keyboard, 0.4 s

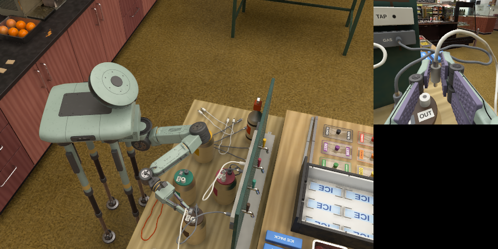R -74 1505 826, 74 9 -67, -67 -1 -74, 16. Base. Camera 1822, -3 75 67, 100 4 0

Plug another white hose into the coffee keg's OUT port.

> d24 f24 w5 q2 l1 x16
